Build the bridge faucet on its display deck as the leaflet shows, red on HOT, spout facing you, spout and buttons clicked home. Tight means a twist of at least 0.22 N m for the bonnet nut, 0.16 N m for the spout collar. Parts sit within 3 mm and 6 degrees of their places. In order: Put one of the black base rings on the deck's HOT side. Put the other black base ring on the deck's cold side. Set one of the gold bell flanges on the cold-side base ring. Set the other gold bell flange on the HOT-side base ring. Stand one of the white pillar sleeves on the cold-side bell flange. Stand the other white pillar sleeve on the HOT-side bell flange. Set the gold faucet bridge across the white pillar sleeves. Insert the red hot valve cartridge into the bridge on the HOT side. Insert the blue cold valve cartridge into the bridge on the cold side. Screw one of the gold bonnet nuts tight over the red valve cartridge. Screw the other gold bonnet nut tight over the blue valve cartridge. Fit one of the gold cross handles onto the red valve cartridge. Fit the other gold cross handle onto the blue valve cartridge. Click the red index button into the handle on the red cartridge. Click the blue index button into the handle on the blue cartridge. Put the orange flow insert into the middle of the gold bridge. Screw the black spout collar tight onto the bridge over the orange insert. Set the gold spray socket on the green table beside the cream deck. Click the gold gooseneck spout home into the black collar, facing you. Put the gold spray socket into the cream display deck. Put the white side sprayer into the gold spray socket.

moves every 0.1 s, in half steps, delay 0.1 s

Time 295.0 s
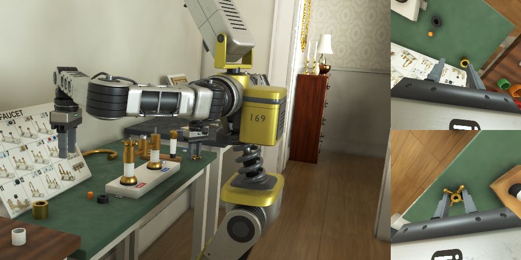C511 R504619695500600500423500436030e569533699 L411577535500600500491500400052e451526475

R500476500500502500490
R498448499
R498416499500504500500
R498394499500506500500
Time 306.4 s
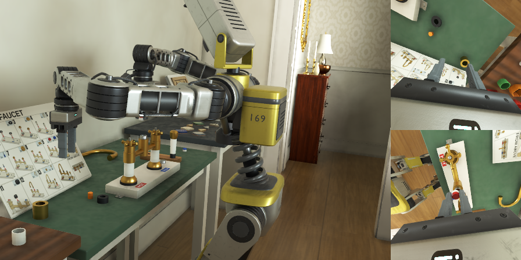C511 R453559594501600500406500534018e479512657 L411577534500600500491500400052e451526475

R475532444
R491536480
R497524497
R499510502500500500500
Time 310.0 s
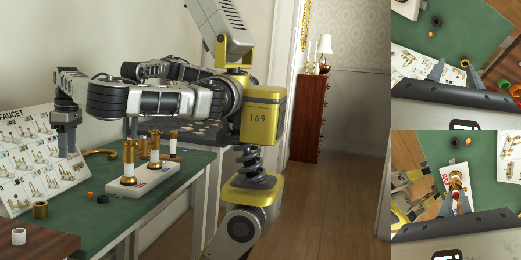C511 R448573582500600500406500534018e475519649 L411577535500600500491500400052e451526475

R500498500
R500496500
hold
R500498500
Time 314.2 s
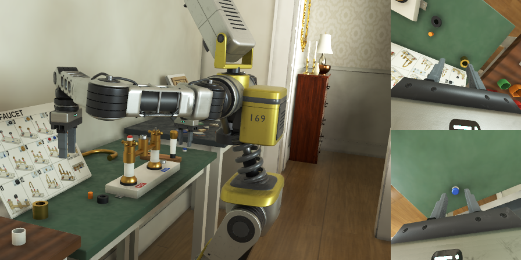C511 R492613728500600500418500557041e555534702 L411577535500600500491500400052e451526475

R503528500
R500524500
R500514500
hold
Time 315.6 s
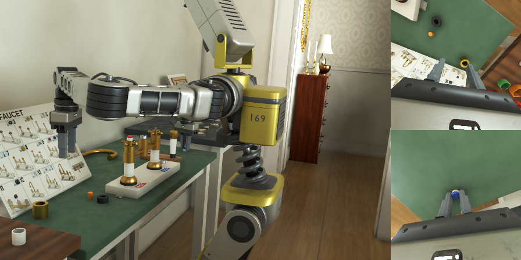C511 R493616728500600500418500557018e554535702 L411577535500600500491500400052e451526475

R498412499
R496392486
R492388465
R483402438
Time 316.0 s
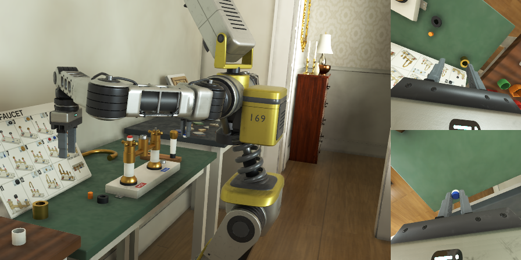C511 R491595725500600500418500557018e559532702 L411577535500600500491500400052e451526475

R476428412
R471450392
R469464382
R468470380
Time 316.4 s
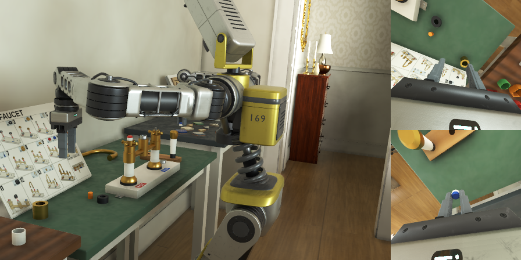C511 R486582703500600500418500557018e558530702 L411577535500600500491500400052e451526475

R468472380e455488505 Le502500501
R468472380
R468472380
R468474380
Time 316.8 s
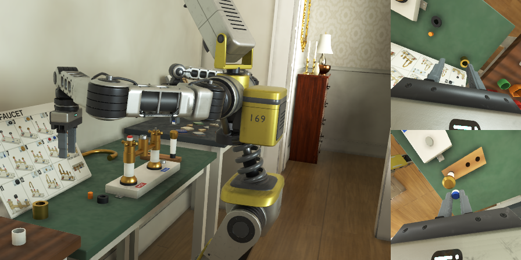C511 R479576677500600500418500557018e546528703 L411577535500600500491500400052e451526475

R467472381
R467472381
R468472380e393474473
R470472384e397470466
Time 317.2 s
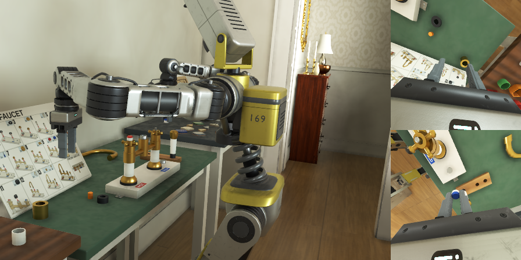C511 R472570651500600500418500557018e524524700 L411577535500600500491500400052e451526475

R471474389e401470457
R476480409e420474456
R482490439e447486467
R492498468
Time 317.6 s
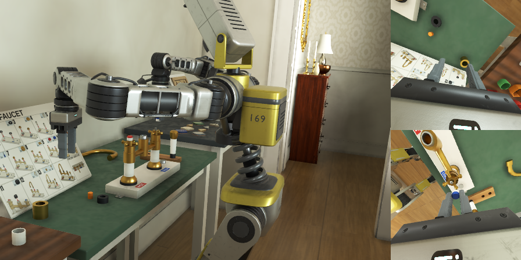C511 R466566632500600500418500557018e507519691 L411577534500600500491500400052e451526475

R498500490
R498500499
hold
hold
R498512499
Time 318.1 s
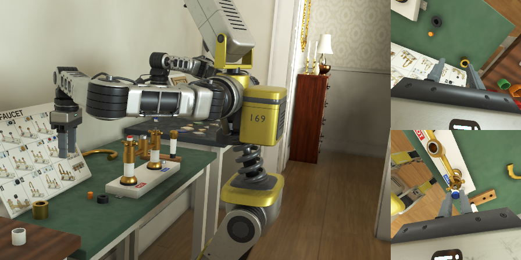C511 R466566630500600500418500557018e505519690 L411577535500600500491500400052e451526475

R498524496
R498528496
R498524496
R500520497
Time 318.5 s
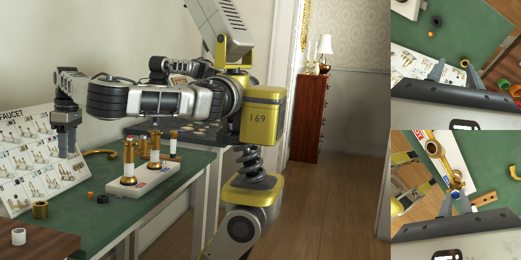C511 R466570630500600500418500557018e504521690 L411577535500600500491500400052e451526475

R500518500
R500518500
R500518500
R500518500
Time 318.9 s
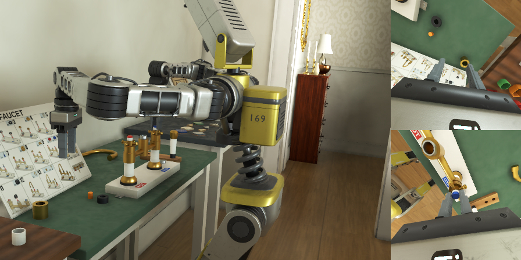C511 R466574629500600500418500557018e504522690 L412577534500600500491500400052e451526475

R500522500
R500524500
R500522500
R500514500
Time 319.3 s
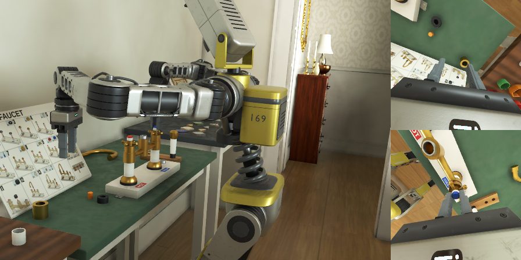C511 R466574629499600500418499557018e504523690 L412577534500600500491500400052e451526475

R500506500
hold
hold
R500500500
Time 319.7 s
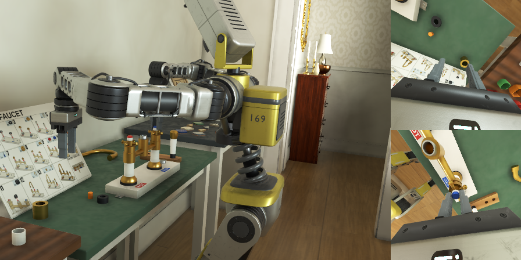C511 R466574629500600500418500557018e504523690 L412577534500600500491500400052e451526475

R500494500
hold
hold
R500496500
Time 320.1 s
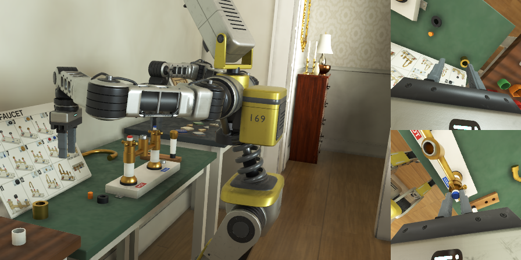C511 R466573629500600500418500557018e504522690 L411577534500600500491500400052e451526475

hold
R500498500500500500517 L502502501500500500486
L504512511
R500496500 L508528522
R499486502 L515552543
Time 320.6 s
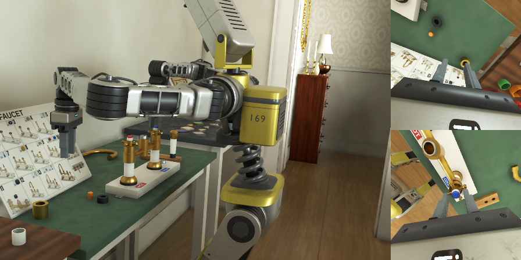C511 R466573629500600500418500557035e504522690 L412579536500600500491500400038e450527476

R501474506 L521572560
R505466529 L525586571
R511470560500498500500 L528590574
R515490589500496500500 L528586574
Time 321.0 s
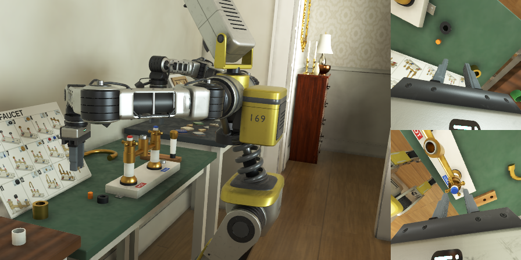C511 R466567634500600500418500557035e510520693 L417595549500600500491500400038e444533485

R517510606 L523580567
R519522613501496498500e594516537 L516560547
R518524615 L510540523e490512525
R519520613502496501500 L502520507e496502512
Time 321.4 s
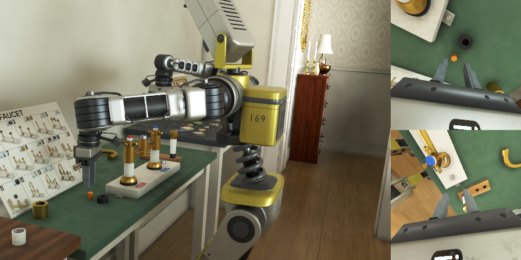C511 R470569657500600500416501554035e529524701 L421610561500600500491500400038e439539494

R519522613502496501500
R519522608
R514520594501496498500 L500498500
R510520562
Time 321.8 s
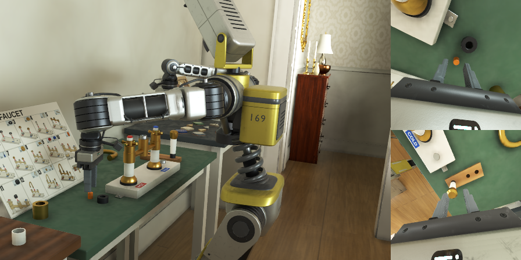C511 R474574680500600500415500553035e543527703 L421612562500600500491500400038e439539494

R505520532
R503512513
R500504503
hold
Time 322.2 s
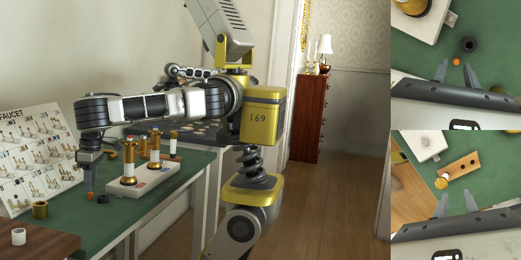C511 R475577687500600500414500552035e545528703 L421611562500600500491500400038e439539494

hold
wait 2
R500498497
hold
hold
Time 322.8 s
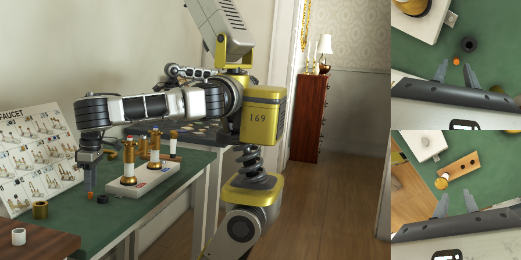C511 R475577686500600500414500552035e545528703 L421611562500600500491500400038e439539494

hold
L498512499
L498522499
L500526497499498502500
L500522497
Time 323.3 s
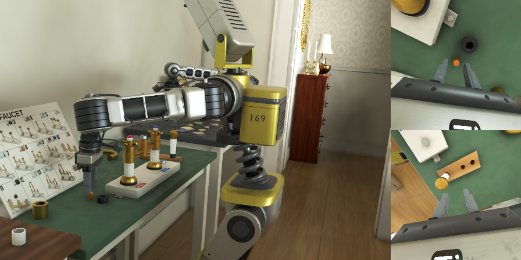C511 R475577686500600500414500552035e545528703 L421614562500600500491500400038e439540495

L500512500500500500500
L500504500
hold
hold
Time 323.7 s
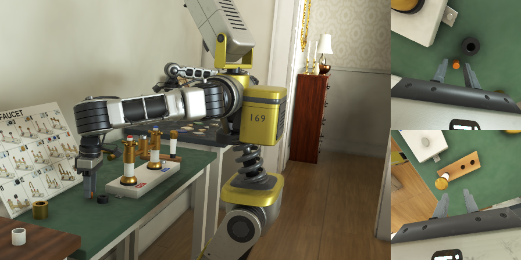C511 R475577686500600500414500552035e545528703 L421617561500600500492500400038e439541495

L500500500500500500463
hold
hold
hold
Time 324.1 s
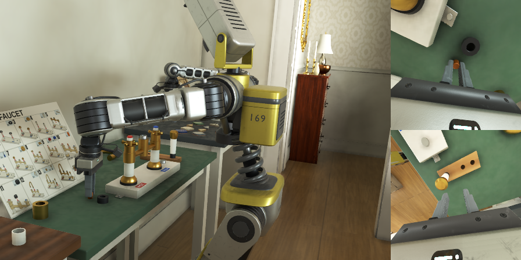C511 R475577686500600500414500552035e545528703 L421617561500600500492500400015e439541495

L500490500
L500474500500498500500
L500446500500496500500
L500414500500494500500
L499390502500494500500
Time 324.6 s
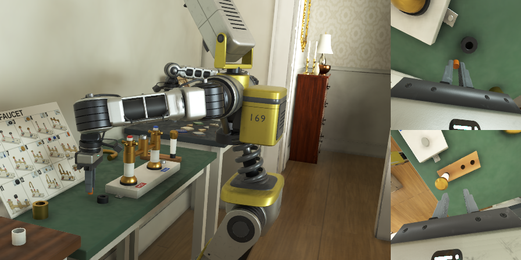C511 R475577686500600500414500552035e545528703 L421608561500600500494500400015e440537493

L500378500498492499500
L503376503498492499500
L507376511500492500500
L523390529500490500500e493448525
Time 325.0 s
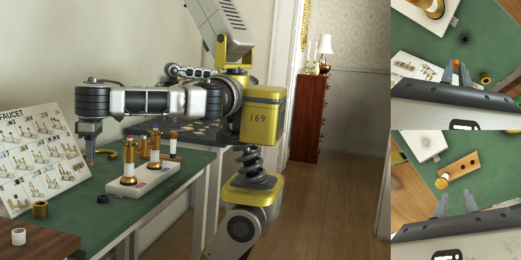C511 R475577686500600500414500552035e545528703 L421582562500600500499500400015e440526492

L545414556498488499500e485450547
L564446580498490499500
L573476595500490500500
L577494598500490500500
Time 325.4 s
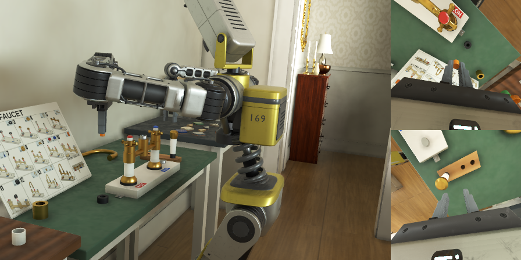C511 R475577686500600500414500552035e545528703 L432566575500600499507499400015e436518507

L579500600501490498500
L576502597503490500500
L573502592502490501500e504482601
L561502575500492500500
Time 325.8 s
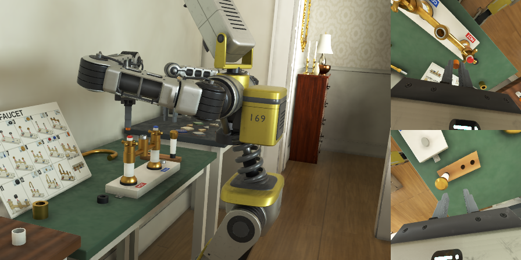C511 R475577686500600500414500552035e545528703 L449566596500600499515499401015e435515529

L540504550
R500500500 L520506526501498498500
hold
L502502501
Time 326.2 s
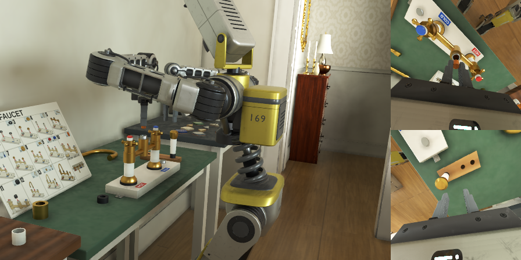C511 R475577686500600500414500552035e545528703 L457566606500600499518499402015e436514537

L500500500
hold
L498508499
L500522497
L500532497
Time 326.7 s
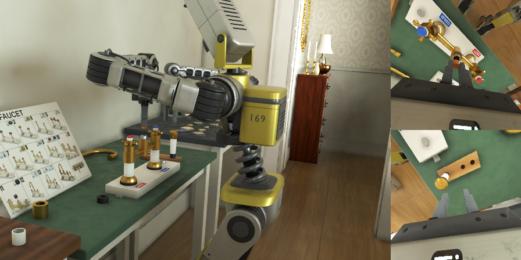C511 R475577687500600500414500552035e545528703 L457568606500600499518499402015e436516537

L500530500502500501500
L500524500
L501520498
L500514500
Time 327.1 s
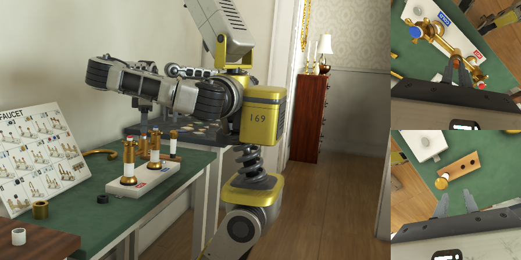C511 R475577686500600500414500552035e545528703 L457574605500600500518500402015e435518537

hold
hold
hold
L500500500500500500540
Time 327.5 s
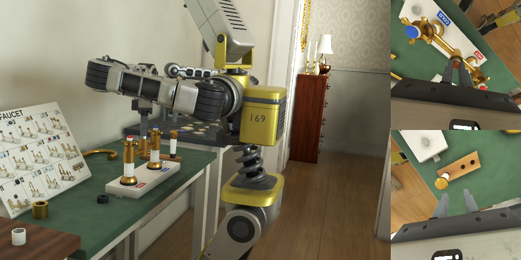C511 R475577687500600500414500552035e545528703 L457575605500600500518500402015e435519537

L500500500500500500540
L500500500500500500522
hold
L500490500500498500500
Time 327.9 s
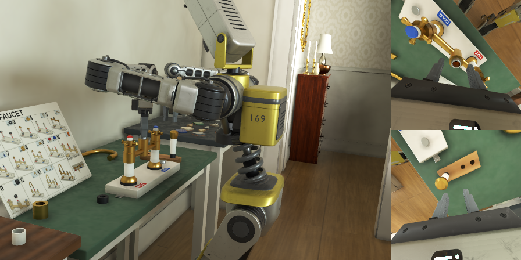C511 R475577687500600500414500552035e545528703 L457575605500600500518500402057e435519537

L500476500500496500500
L494456488500486500500
L484438469500472500500
L472450442500460500500
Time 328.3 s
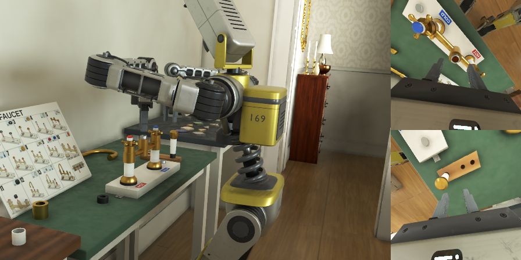C511 R475577687500600500414500552035e545528703 L455566603500600500529500404057e435514533

L459488413500450500500
L449520397500444500500
L447534393498442499500e509516384
L449538395498444499500
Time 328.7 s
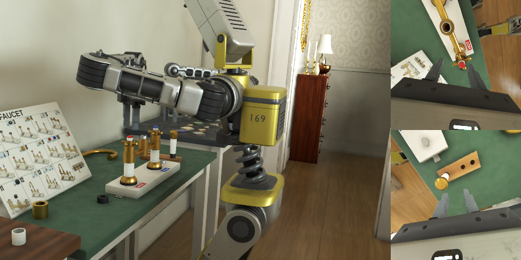C511 R475577686500600500414500552035e545528703 L445568582500600500564500423057e435516511

L450538396500444500500
L454552404500442500500
L460570416500440500500
L469592437497440500500
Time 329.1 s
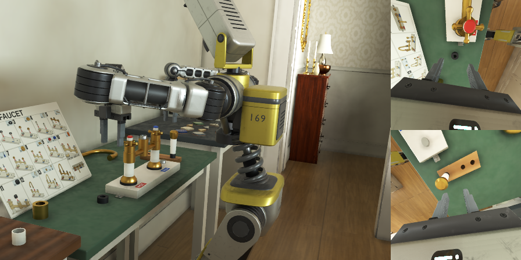C511 R475577686500600500414500552035e545528703 L435579561500600501591500458057e442523489

L482608462499444502500
L493614484500452500500e501542496
L497610495500458500500e495536509
L498590499499466502500
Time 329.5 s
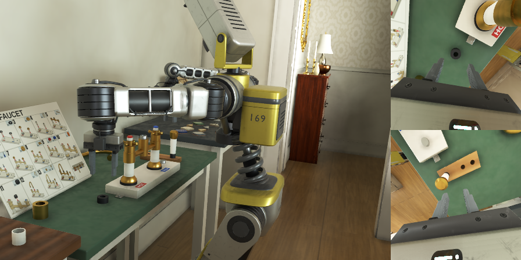C511 R475577686500600500414500552035e545529703 L432603556500600500600500495057e443532487

L500562500499476502500
L502534501502488501500
hold
L500502500
